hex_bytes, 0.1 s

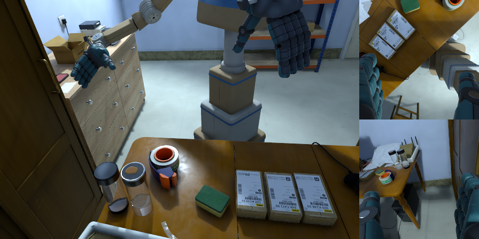R -451 486 1087, 10 26 -96, -96 29 -2, 156, tips 0 -96 181, 43 93 184, 14 93 184, -14 93 184, -43 93 184. L 216 264 641, 0 100 0, -59 0 80, 156, tips 0 97 180, 43 -93 183, 14 -93 183, -14 -93 183, -43 -93 183. Camera 688, -4 59 80, 100 7 0

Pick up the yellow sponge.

77D82E8278008008000008008008008008008008008008008008008008008008008027FF88E800800800000800800800800800800800800800800800800800800800
